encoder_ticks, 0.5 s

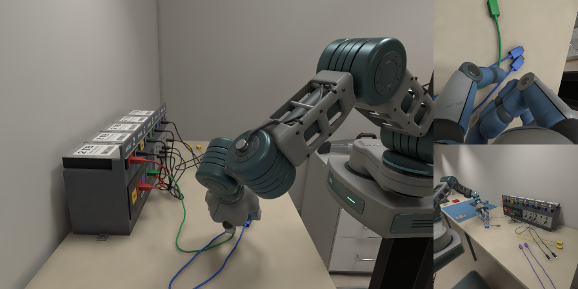R joints -75 52 55 81 63 58 172, 471 112 61, -22 -60 -77, -94 34 -1, 8, tips 0 -14 157, -23 0 95, 0 14 157, 16 0 125. Torso joints 581. Base. Camera 574 665 434, -9 -94 -33, -100 8 3
1193,2641,2676,2964,2760,2707,4009,8,0,-14,157,-23,0,95,0,14,157,16,0,125,581,0,0,2048

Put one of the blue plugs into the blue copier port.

1210,2620,2700,2928,2788,2747,4020,8,0,-14,157,-24,0,98,0,14,157,20,0,120,580,0,0,2048
